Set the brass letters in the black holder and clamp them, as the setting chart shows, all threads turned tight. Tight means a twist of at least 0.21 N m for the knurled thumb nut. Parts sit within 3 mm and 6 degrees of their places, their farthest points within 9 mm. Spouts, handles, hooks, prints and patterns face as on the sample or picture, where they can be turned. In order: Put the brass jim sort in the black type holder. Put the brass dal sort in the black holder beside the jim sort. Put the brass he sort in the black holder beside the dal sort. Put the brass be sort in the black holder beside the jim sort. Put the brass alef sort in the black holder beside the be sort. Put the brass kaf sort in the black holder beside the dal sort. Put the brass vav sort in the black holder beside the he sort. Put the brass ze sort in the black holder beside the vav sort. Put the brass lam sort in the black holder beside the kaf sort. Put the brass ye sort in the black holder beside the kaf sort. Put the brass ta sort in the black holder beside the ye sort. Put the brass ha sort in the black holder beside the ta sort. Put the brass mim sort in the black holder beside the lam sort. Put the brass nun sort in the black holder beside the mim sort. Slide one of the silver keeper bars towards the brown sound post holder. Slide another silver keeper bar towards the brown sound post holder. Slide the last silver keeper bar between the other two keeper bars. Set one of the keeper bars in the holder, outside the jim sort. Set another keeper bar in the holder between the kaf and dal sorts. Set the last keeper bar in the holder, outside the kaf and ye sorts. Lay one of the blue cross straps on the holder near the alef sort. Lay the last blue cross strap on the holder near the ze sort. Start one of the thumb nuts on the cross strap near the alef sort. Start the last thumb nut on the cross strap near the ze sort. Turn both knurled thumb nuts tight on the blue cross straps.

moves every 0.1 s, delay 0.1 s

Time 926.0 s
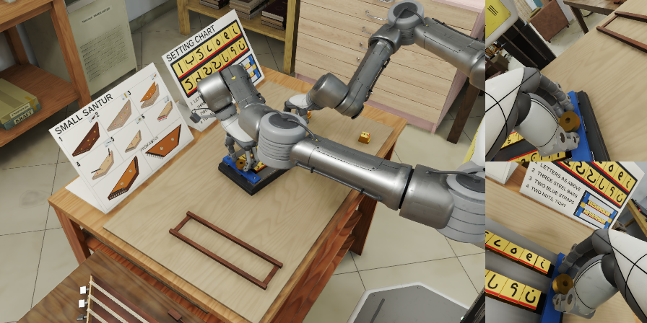C545 R540740529500600500429500571034t514525634i526575635m507575635r489546560e626667565 L498740489500600499411500546034t514474634i525425635m507425635r489453560e520670433

R502499499499448500500r500499506e538491517 L501498498501453500500r500502506
R502499499499448500500r500499506 L501499497501452499500r500503507
R501499499499449501500m500501500r500499506e520479506 L500498497501453499500r500502507
R501498499499454501500r500499505 L501498498501458500500
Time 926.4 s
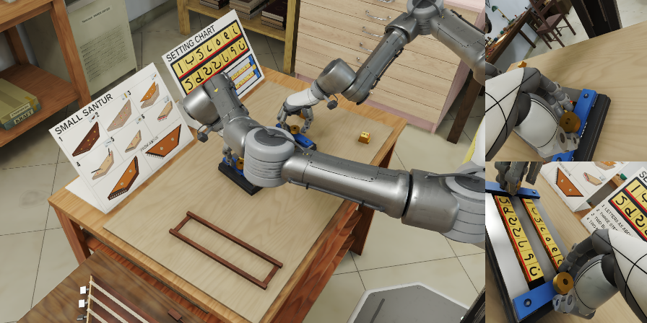C545 R541741529501600501400501493035t514525634i526576635m507576635r489544568e639660570 L498740489500600498404499471034t514475634i525424635m507424635r489456569e512667415

R501498500499460500500r500499504 L501499498502462500500r500500503
R501498500498465500500 L501499498502467500500
R499497501499472501500e476459481 L501499498501473499500r500500501
R498497502500478501500e485489491 L501499499501478500500
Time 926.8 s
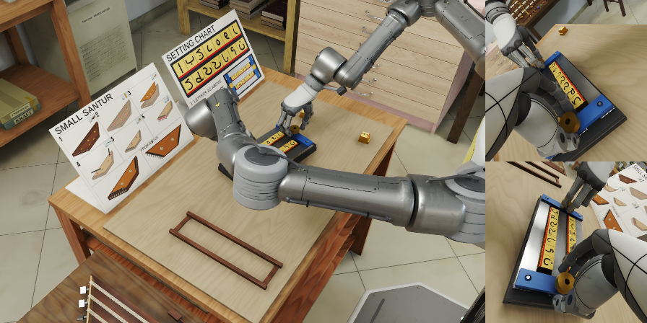C545 R540740529500600500415500448035t514525634i526576635m507576635r489544571e634644565 L498740489501600499427500432034t514475634i525424635m507424635r489456571e508663399

R500499499500479500500e497523504 L502499499501480500500e498489486
R502499498500478500500 L502498500501481500500
R502500500500472499500 L502498500501475500500e501478490
R502499499500461499500 L501500500500464501500e506459496
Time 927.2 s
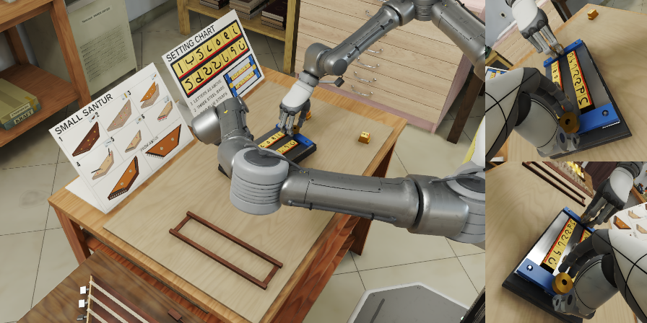C545 R540740529500600501435501424035t514525634i526576635m507576635r489544571e633654568 L498740489501600500450500414034t514475634i525424635m507424635r489456571e508655393

R502499498499457500500 L501500500500460501500e513443512
R501499499499462500500 L503499500501465500500
R501499500500467500500 L505499500501471500500
R501500500501469499500 L503498499500473500500e549441579
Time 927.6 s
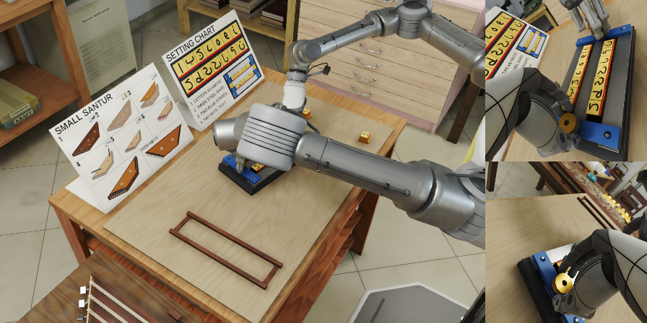C545 R541740529499600499487499401035t514525634i526576635m507576635r489544571e624666564 L499741490502600501500501400035t514475634i525424635m507424635r489456571e518628406

R502500501501472499500 L498495498499474502500e545463567
R501500500501475499500 L497497498499477502500e530484544
R500499499501477500500 L499499499500485501500
R499500498502477500500 L500500499499494500500
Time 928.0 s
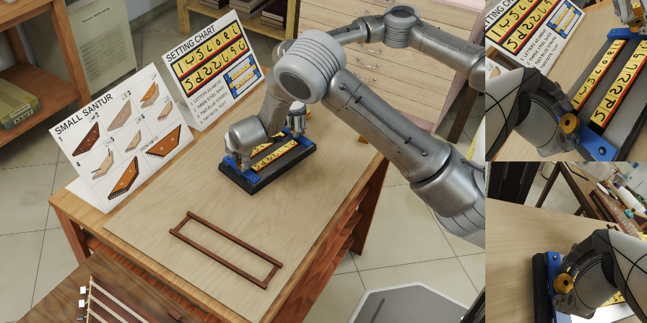C545 R541740529499600499530499405035t514525634i526576635m507576635r489544571e615669558 L498740489501600502533501406035t514475634i525424635m507424635r489456571e532617425

R500500499502483499500 L501499500499499500500
R501499499501492499500
hold
hold
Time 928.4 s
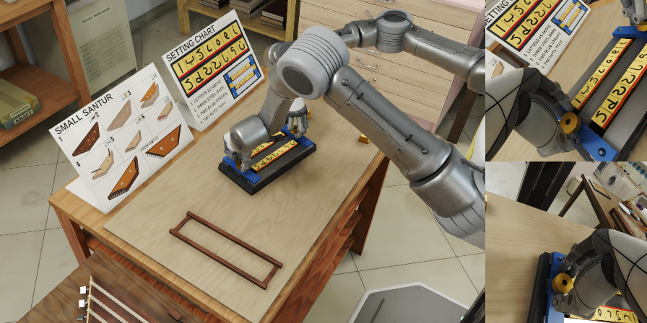C545 R541740529500600499541499409035t514525634i526576635m507576635r489544571e611670555 L498740489501600501533500406035t514475634i525424635m507424635r489456571e533616427

hold
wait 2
L500500499
hold
hold
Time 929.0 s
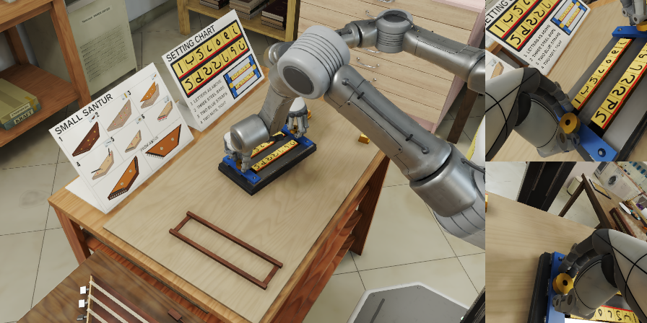C545 R541740529500600500540500409035t514525634i526576635m507576635r489544571e611670555 L498740489501600501533500406035t514475634i525424635m507424635r489456571e533616427

Ri500501500 L501499499i500499500m500499500
R501499499500498500500 L501499499501499499500
R500499499500496500500 L501498500501498499500
R500498499500496500500 L501498500500498499500
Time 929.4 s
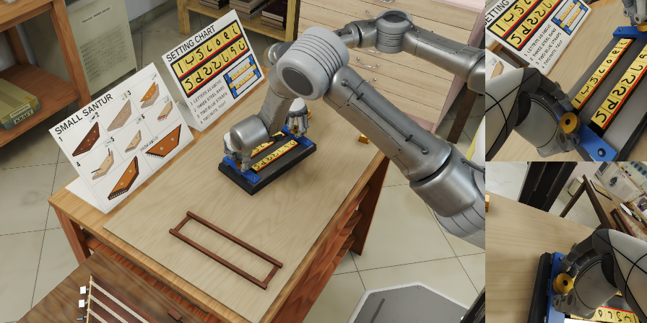C545 R541740529500600500543499410035t514525634i526576636m507576635r489544571e610671555 L498740489502600502534501406036t514475634i525423635m507423635r489456571e532617426

R501498500501497500500
R502499500501496500500e494498495 L500499500501498499500
R501500499500493500500 L500499500502497499500
R500499499500487500500 L500500499501498499500
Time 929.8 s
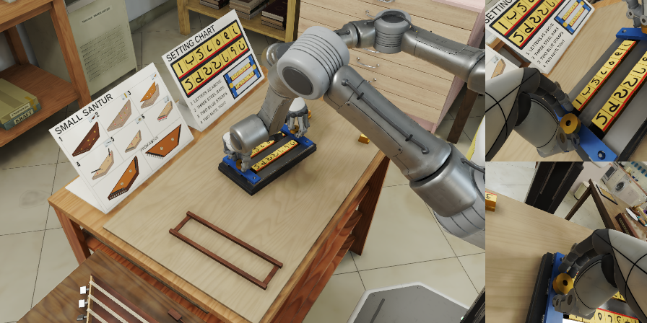C545 R541740529500600500550500413035t514525634i526577636m507576635r489544571e608670553 L498740490503600503537501407036t514475634i525423635m507423635r489456571e532617426

R501499499500483500500
R501499499500488500500
L501498500
L501498500
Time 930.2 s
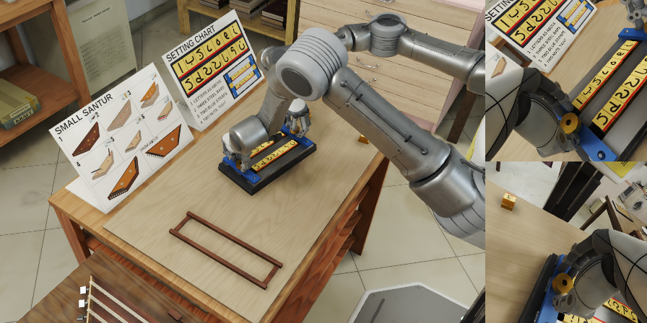C545 R540740529500600500563499423035t514525634i526577636m507576635r489544571e605671551 L497740490504600503538501407036t514475634i525423635m507423635r489456571e532617426

hold
hold
R501499500
hold
R502499501
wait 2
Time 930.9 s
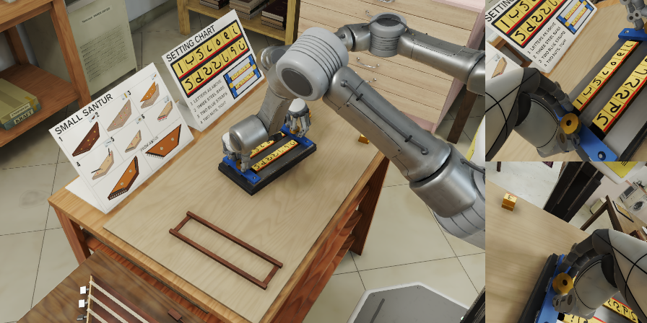C545 R541740529501600500563500422035t514525634i526577636m507576635r489544571e605671551 L497740490504600503538501407036t514475634i525423635m507423635r489456571e532617426

hold
R501499499500506501500t500503500i500496500m500497500 L501499500500505500500i500504500m500504500
R501499499500518501500t501504500i500495500m500495500e510499509 L502499500500515500500i500505500m500505500
R501499498500532500500i500495500 L503500500500526499500i500505500m500505500
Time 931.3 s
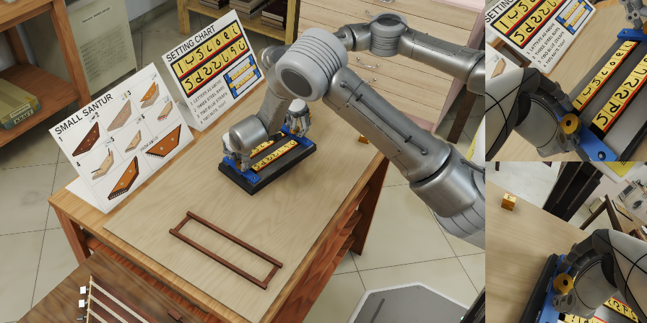C545 R541740529500600500557500418032t515526634i526575636m507575635r489544571e608670553 L498740490504600502532501405034t514476634i525425635m507425635r489456571e529619421

R501499499500544500500t500503500i500494500m499500500e530495524 L503500500500534499500i500505500m500505500e449554430
R501499499500550500500t500503501i500494500m500501500 L499499498501539500500t500499500i500505500m500505500e450575429
R501499499500552500500t500503499i499497499m500497499 L495497496501540501500t500499500i500505500m500505500
R501500500499552501500t501513496i498494497m500492497r500500498 L496497496502541500500i500505500m500505500
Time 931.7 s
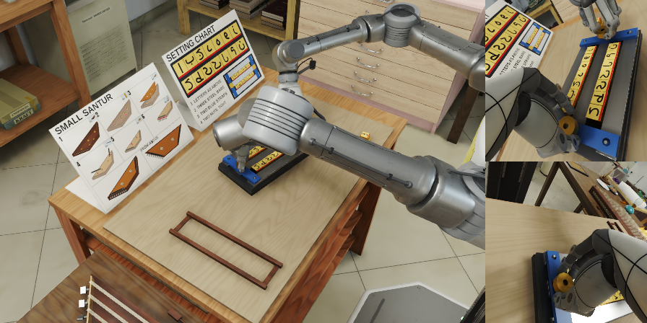C545 R541740529501600501496501400027t515529635i527570636m507574635r489544571e623665564 L499740490504600499481500402029t514477634i525432636m507432636r489456571e511643397

R501500501499552502500t502522493i498490496m500488496r500500497e534475515 L500499498501541499500i500503500m500500499e491555506
R501499501500549502500t502524492i498488496m500489496r500500497 L502500498501539499500t501491499i499506498m500504498r500500499
R501498500500539502500t502522493i498487496m500489496r500500497 L502500498500532499500t502481496i498510496m500509496r500500497
R500498499500530502500t502521493m499488496r500500497 L500500498500525499500t502474493i498514495m499513495e504519527
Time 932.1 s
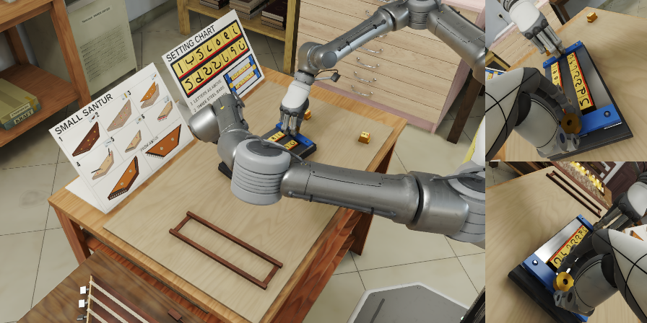C545 R541740529501600501430501429023t516532633i526571635m507571635r489544568e634651567 L498740490503600498430501429025t515473634i526432636m507432635r489456571e509661401

R500498499500526501500t502522493r500500497e502482497 L500500498500521499500t502476493m499513494r500500497
R501499498499525500500t502522492m499489496r500501497e511512507 L501499498499521500500t502478493i498515495r500500497
R501500497499532500500t502522492r500501497e520548516 L501500499499526501500t501478493m500513494r500500497
R502499498500541501500t502523492r500501497e518560514 L501499499499533501500t501479493r500500497
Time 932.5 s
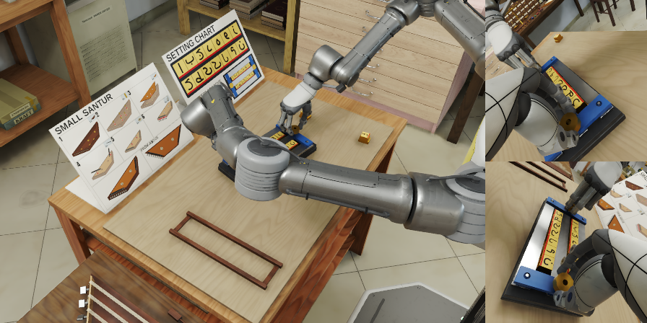C545 R541740529502600500405502469023t515531633i526570635m506570635r489545564e639655570 L498740489503600497407501462023t515471634i526432636m506433635r489456566e511665412

R501499499501549502500t502523493r500501497 L501499499499539500500t501478493r500499497
R500499499501553501500t501522493 L501500498499543500500t501478493r500499497e524511556
R500498499501554500500t501522493r500501499 L500500498500543501500t501478493r500499497
R500499499501555500500t501522492r500501499e462516484 L500499499500543501500t501478493i497514495r500499498e526506545
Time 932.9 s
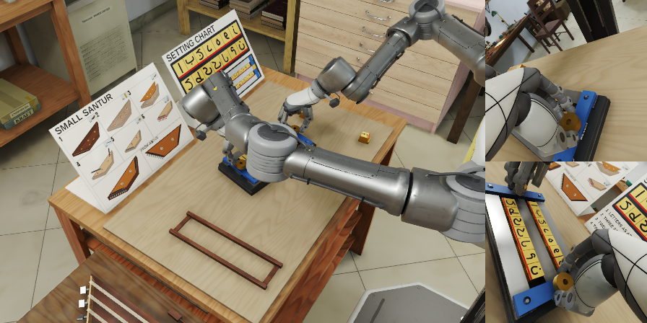C545 R541740529500600499410501543023t515531633i526570635m506571635r489546561e635672569 L498740489501600496403502522023t515471633i527432636m506433635r489455562e519669430

R500498499501543500500t501522492 L500499499499533501500t501479493r500499498
R500498499501520500500t501522492 L500499499499516502500t501479493r500499499e509512514
R501498499501505500500t501523492 Lt501479494i497515495m500514494r500499499e502516503
R501498499t501520494i498489497m500491497 Lt500479494e501517502
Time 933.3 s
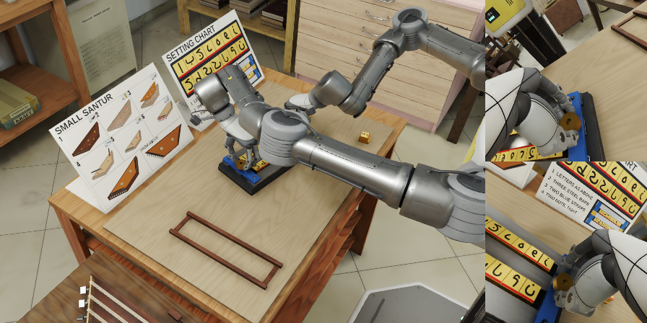C545 R541740528500600499433500574023t515531633i526570635m506570635r489546560e627674566 L498740489500600496414502551023t515471633i526431636m506432635r489454560e522672436

R501498499500502499500t501515496i498492498m500493498 L500499499500502501500t500485496i498511497m500510496
R501498500500513499500t500504499i499498499m500498499 L500499499500511501500t500496499i500503499m500503499
R500499500500522500500t500499500i500500499m500500499 L500499499500517501500t500500499i500499500m499500500e509497514
R501499499500516500500 L500499499500512501500m500499500
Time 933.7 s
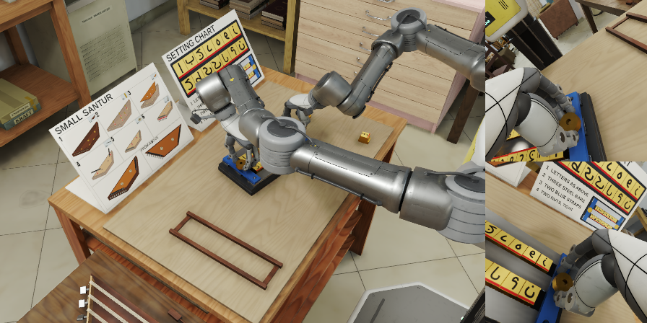C545 R541740529500600499443500582025t515530634i526571635m506571635r489546560e623676563 L498740489499600496420502560025t515472633i526430636m507431635r489454560e523674437

R501499499501502500500t500500499i500501500m500501500 L501500499500501501500t500501500i500499500
R501499499501487500500i500501500m500501500 L501500499500488501500m500500499e502500502
R501499499500473499500t500498499i500503500m500504500e519492511 L501499499500475501500t499503500i500497499m500497499
R501499499500459499500t500498500m500503500 L501498499500462501500t499504500i500496500m500496500
